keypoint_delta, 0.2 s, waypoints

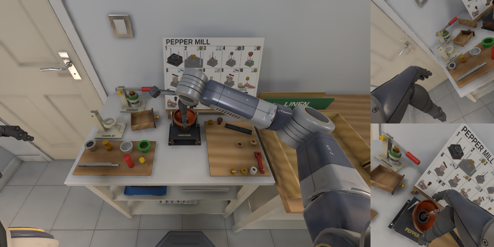R -2 437 435, -1 100 -1, -1 1 100, 96, tips 15 -12 123, 24 106 124, 6 106 126, -10 40 63, -22 39 58. L -477 382 218, 0 100 0, 0 0 -100, 96, tips 15 12 123, 21 -106 124, 4 -106 125, -13 -107 122, -28 -104 102. Base. Head 0 49. Camera 579, 0 75 66, 100 0 0

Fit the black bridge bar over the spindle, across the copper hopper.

R501470501498499498498500498t500500500i500500500m500500500r500500501l500500500 L500500500499500500499500500 B500501500 E501500
